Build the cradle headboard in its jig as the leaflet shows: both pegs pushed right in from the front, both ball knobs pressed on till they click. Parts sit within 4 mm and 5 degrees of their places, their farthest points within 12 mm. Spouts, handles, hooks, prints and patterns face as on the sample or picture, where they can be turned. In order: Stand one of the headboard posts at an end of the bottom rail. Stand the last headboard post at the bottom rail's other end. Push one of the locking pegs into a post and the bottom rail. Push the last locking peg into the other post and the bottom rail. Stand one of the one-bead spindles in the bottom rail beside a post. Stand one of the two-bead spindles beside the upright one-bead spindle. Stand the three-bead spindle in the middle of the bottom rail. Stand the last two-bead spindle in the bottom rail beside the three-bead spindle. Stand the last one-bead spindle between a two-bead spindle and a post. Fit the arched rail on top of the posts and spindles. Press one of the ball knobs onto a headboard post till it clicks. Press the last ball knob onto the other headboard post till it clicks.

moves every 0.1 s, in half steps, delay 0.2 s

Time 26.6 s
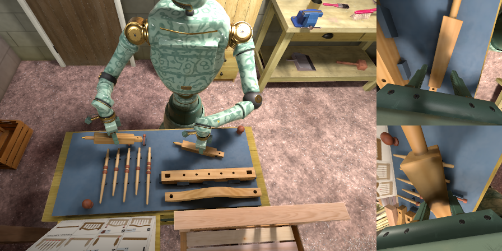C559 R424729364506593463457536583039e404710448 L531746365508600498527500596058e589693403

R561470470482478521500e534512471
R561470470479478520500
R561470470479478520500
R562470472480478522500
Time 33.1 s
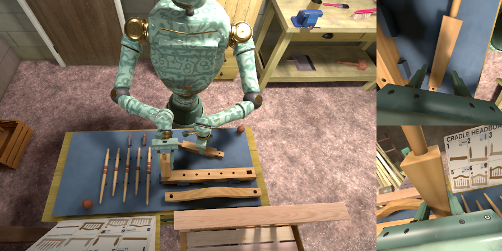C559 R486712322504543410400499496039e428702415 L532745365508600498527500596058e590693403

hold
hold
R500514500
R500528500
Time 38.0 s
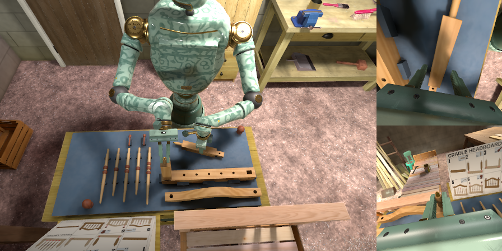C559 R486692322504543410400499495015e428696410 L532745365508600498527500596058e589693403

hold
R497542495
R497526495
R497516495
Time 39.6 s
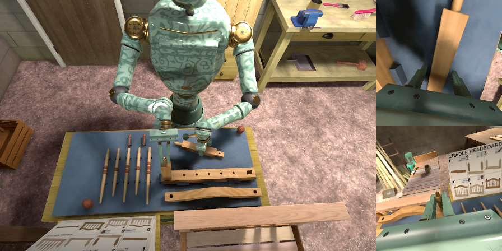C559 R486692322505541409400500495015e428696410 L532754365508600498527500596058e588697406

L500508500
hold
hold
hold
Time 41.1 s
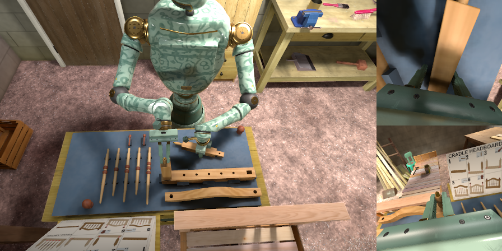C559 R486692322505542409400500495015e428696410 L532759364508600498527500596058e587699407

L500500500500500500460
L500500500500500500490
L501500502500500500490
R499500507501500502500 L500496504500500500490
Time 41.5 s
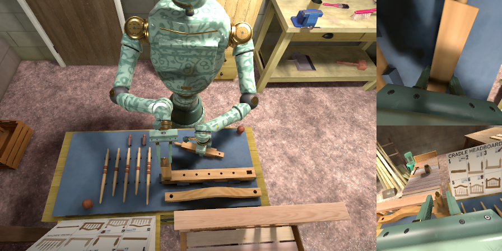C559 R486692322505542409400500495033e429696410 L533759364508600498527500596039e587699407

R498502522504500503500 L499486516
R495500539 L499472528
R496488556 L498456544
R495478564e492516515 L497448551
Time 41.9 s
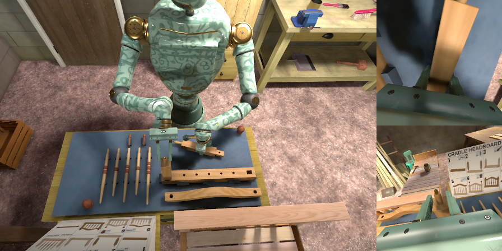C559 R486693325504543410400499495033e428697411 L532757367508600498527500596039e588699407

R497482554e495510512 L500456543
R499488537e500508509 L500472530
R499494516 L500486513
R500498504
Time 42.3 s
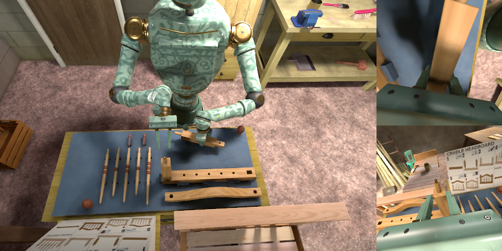C559 R485689337504543410400499494033e426701415 L532748376508600497527500596039e594696406

hold
L498498501
B500502499
B503510496
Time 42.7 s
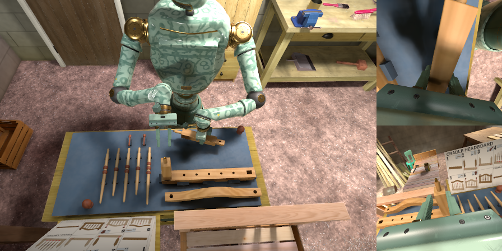C559 R485689338504543410400499495033e426701415 L532747377508600498527500596039e594695406

B506524491
B510537486
B513547482
B514553479
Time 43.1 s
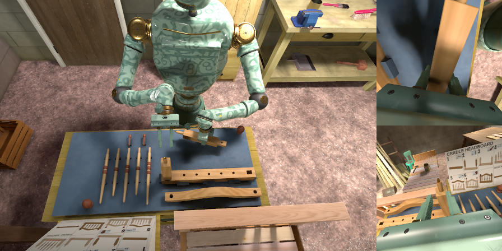C559 R488689337503543410400499497033e430701415 L536747375508600498529500596039e598695403

B514554479
B513550480
B511543483
B508531488
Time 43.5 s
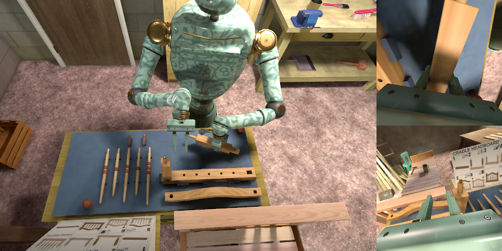C559 R503689331497543410400499503033e448701413 L553747366508600497535500594039e615695391

B505517494
hold
hold
hold
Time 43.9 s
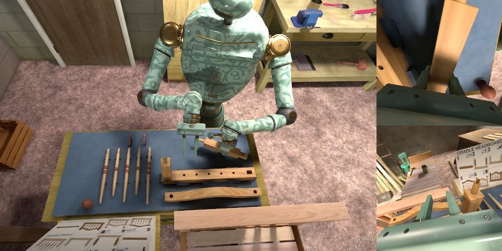C559 R510689328494543410400498506033e460701411 L561747361507600497538500593039e626695383

hold
hold
hold
hold
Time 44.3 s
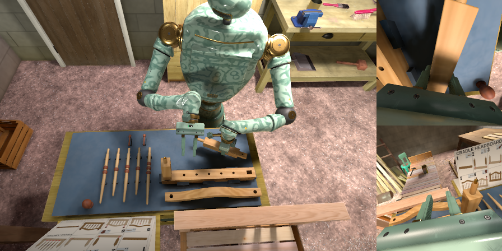C559 R510689328494543410400499506033e460701411 L561747361508600497538500593039e626695383

hold
hold
R489508513503500501500 L502494499497496504500
R475518525506500499500 L505490497493492508500
R459532542509498500500 L508486494490486515500
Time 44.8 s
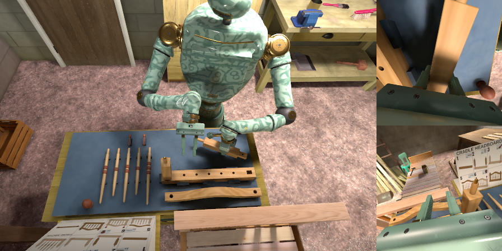C559 R509689328494543410400499506033e460701411 L561747361508600497538500593039e626695383

R444544557512498501500 L513482491488480520500
R436550563515498499500e428502569 L514478488485478524500
R434552564515496499500e424490574 L514478488484476522500
R433554567516496501500e425484580 L514478488484476522500
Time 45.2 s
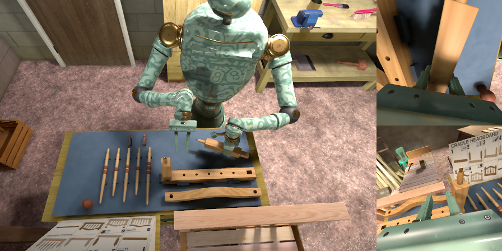C559 R501696336495549413400498505033e451704420 L562744359498600490527510596039e633696386

R433554567516498501500e429474585 L514478488484476522500
R433554567516498501500 L516476487483476524500
R433554567518498500500 L516476487483478524500
R433554567518498500500 L517476489483478523500
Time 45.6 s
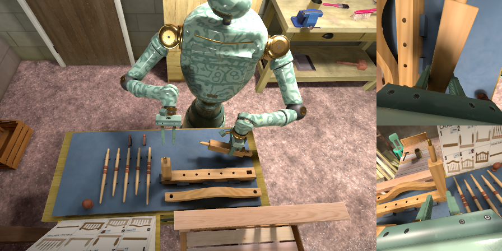C559 R486707351497559419400498502033e434700438 L565739357484596477506525597039e642697392

R434554564516498501500 L516476487484476522500
R435556566515498499500 L516476487485476524500
R435558566515496499500 L516474487483476524500
R437560565518496500500 L516474487483476523500
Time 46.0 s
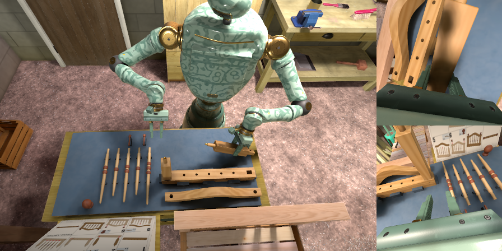C559 R471719365498568427400498500033e421687457 L569734354473588461484536592039e651698399

R441564560518498500500 L518476486483478523500
R450568551516498501500 L518476486483478523500
R462570540516498501500 L519474488484476522500
R481558524513498500500 L519474488484476522500
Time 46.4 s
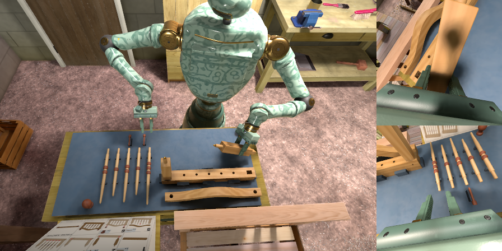C559 R456733379500577436400499498033e414668468 L573729351467577445461542582039e658699406

R496544509509498500500 L518474486483476524500
R501522502 L519474485483476524500
L520474487483476523500
L521474489483476523500
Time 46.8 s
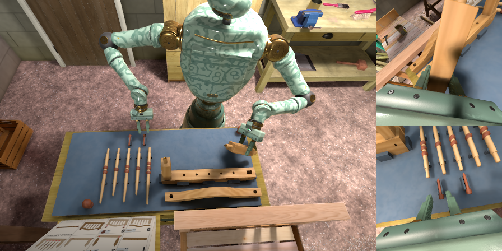C559 R451746384501582443400499496033e414668469 L577723348466563430439542567039e661701413

L519476488484476522500
L520476487484478522500
R500500500 L520474487483478523500
L520476487483476523500
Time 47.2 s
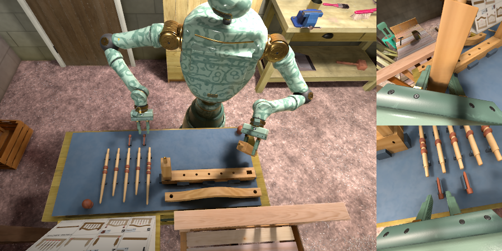C559 R451746385501582443400499496033e414669469 L582717344471546416420536547039e662705422

L518478486483476523500
L518480484483476523500
L518482479484476522500
L515486476485476524500
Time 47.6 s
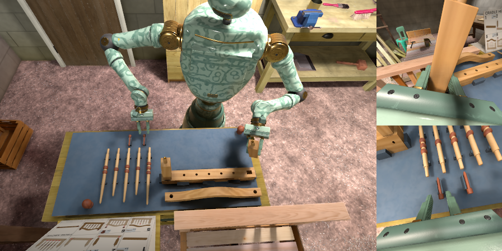C559 R451747384501582443400499496033e414669469 L586712341480530407407525528039e657712428

L512488471483476524500
L507496462484476522500
L502504456485480519500
L497510459488484515500e455520487
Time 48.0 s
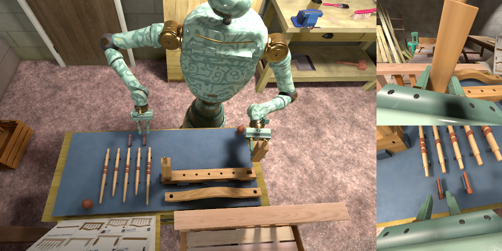C559 R451747384501582443400499496033e414669469 L589709336492518402401512510039e650717431

L494512467491490509500
L495506482497496504500
hold
L501498502500500500500
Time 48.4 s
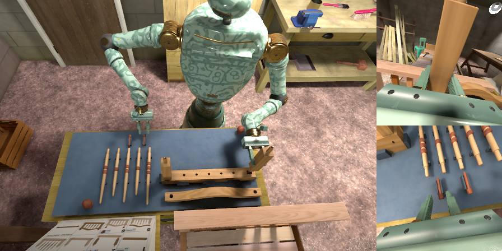C559 R451747384501582443400499496033e414669469 L589712326504508400400500496039e639722428

hold
hold
hold
hold
hold
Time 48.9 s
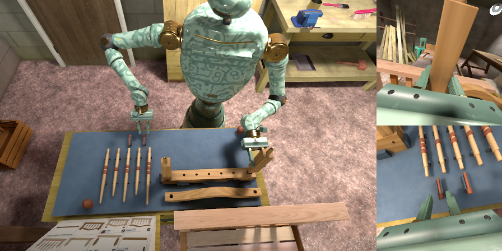C559 R451747384501582443400499496033e414669469 L589712326504508400400500496039e639722428

hold
hold
L501498502
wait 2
L501504502
L501510502500498500500
L501512502
L500512500
L498518501
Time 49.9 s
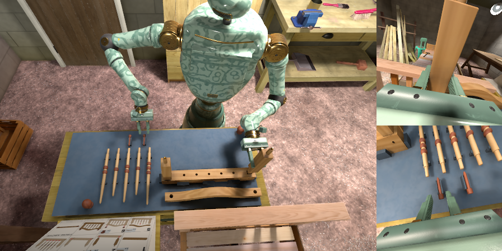C559 R451747384501582443400499496033e414669469 L589714326505508400400500495039e638723429

L499526503
L501528502
L500532500
L500534500
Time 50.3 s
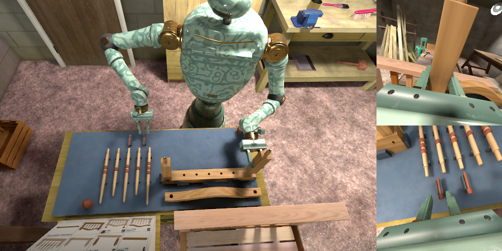C559 R451747385501582443400499496033e414669469 L589718326504508400400500496039e638723431

L502534499
L502534499
L500536500e503500501
L500536500
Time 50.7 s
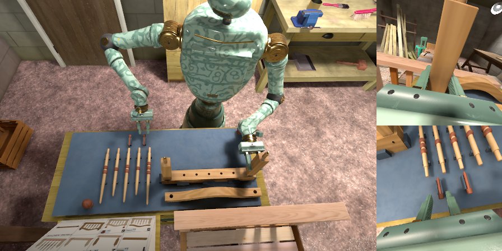C559 R451747385501582443400499496033e414669469 L589724326504508400400500496039e637724432

L502532499
L502522499
L502510499
L501506502
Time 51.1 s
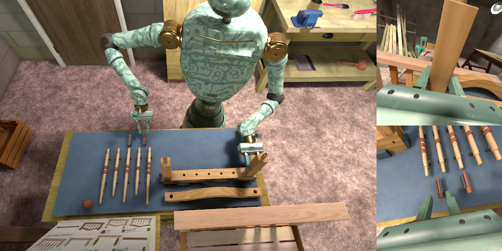C559 R451746385501582443400499496033e414669469 L588726326504508400400500496039e637724432

hold
hold
hold
R499502498
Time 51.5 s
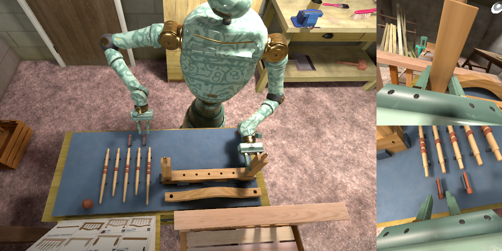C559 R451747385501582443400499496033e414669469 L589726326504508400400500496039e637724432

R499508498500502500500
R497516499
R497524499499502498500
R499528498
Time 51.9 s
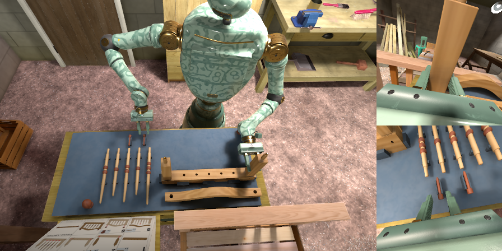C559 R451748384501582443400499497033e414670469 L589726326504508400400500496039e637724432

R500526500
R500520500
R502512499
hold
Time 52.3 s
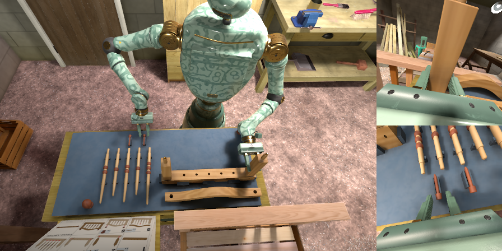C559 R451754384501582443400500497033e416675470 L589726326504508400400500496039e637724432

R500500500
hold
hold
L500500500500500500500
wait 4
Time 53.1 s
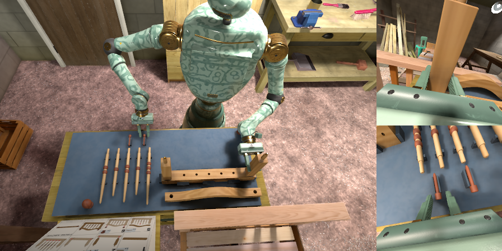C559 R451755384501582443400500497033e416676470 L589726326504508400400500496039e637724432

hold
hold
hold
R500500500498500501467 L500498500500500500518
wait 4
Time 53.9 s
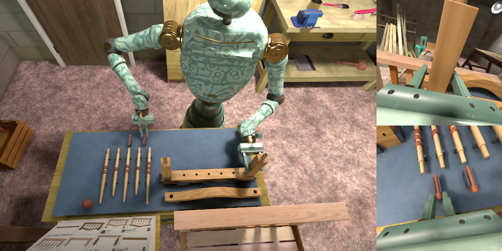C559 R451755384501582442400500497017e416676470 L589726326504508400400500496057e637724432

R500490500502500499500 L499502512504502500500
R503474501501500497500 L500504530509504500500
R523454497498500492500 L503490544515506499500
R555436489496500488500 L504468555523508497500
R593432479492500484500 L510448549529510496500e531484495
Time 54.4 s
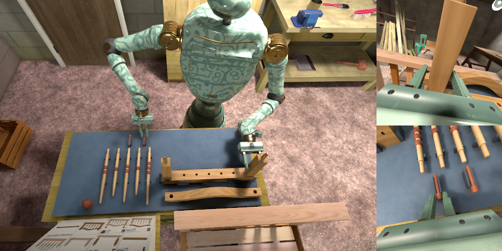C559 R451755384502583445400500497017e416676469 L588727329503512401400500497057e639724434

R618444470489498483500 L512434532534512496500e524482469
R625456466489496483500 L511426512536514495500e504486448
R619462469488496486500 L508420503536514495500e483488428
R611488480496498488500 L505420493536514495500e460490410
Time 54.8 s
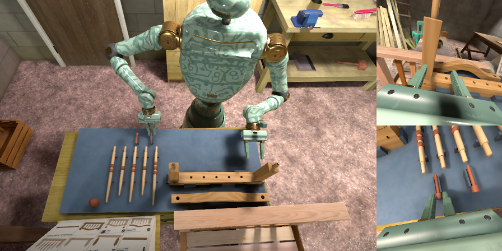C559 R469747381507584445400508500014e421687464 L589714339495536407400503507057e645720430

R608496477498498488500 L499422485536514495500e441486396
R608496477499498489500 L497430481536514495500e432474391
R607496480499498489500 L498440479536514495500e435460394
R607496480502500490500 L495462473534512496500e466448409
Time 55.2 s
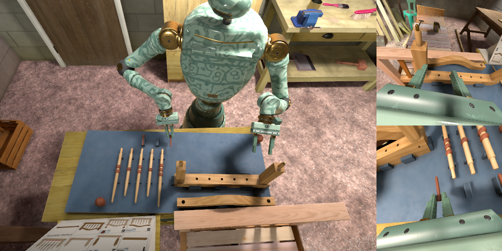C559 R491744377515581443401517498013e431702457 L590700337488557418402504517057e638718415

R607496480502500490500 L490488469531512495500e506440429
R607496480500500491500 L492510472525510496500e524450456
R605496481500500491500 L495524478520508499500e523470479
R606496483501500488500 L495522487e516486492
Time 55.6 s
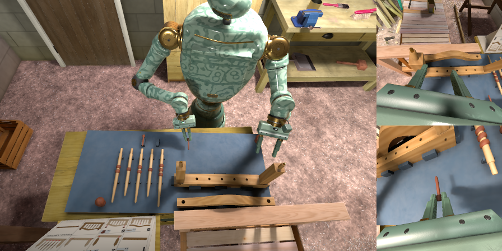C559 R518743371522580444403525497013e454718445 L589692330483577439404502528057e632705393

R605496481501500488500 Le508496498
R605496481499500489500 L498500501500500500500
R607496480499500489500e582504466 L501498502
R607498480500500491500e579498465 L501500502
